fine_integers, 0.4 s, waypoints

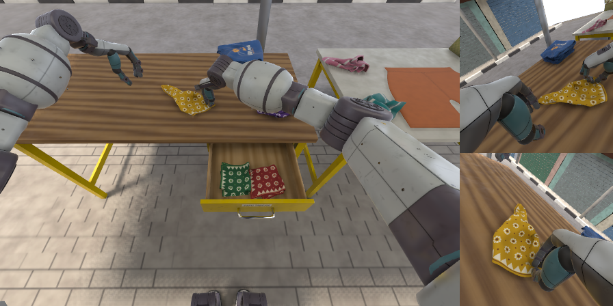R 888 98 818, -1 0 -100, 90 43 -1, 2, tips 23 51 148, 29 71 151, 6 76 152. L 891 410 957, -5 -15 -99, -93 36 0, 40, tips 21 -28 153, 30 -88 155, 6 -88 155. Base. Head 0 56. Camera 197 0 1407, 56 0 -83, 0 -100 0
88771,9773,81765,-16671,-26520,62,210,2286,5122,14825,2946,7102,15132,585,7642,15205,89099,41025,95697,16994,-24811,1429,4018,2144,-2766,15333,3017,-8811,15459,580,-8836,15456,0,0,0,5,9761

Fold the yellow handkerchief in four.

88602,9652,81373,-16706,-26587,-12,0,2371,6139,14515,2956,6170,14882,582,7059,15086,89119,41030,95688,16994,-24810,1428,4036,2158,-2750,15332,3014,-8820,15457,580,-8782,15466,-9,-5,-2,5,9751
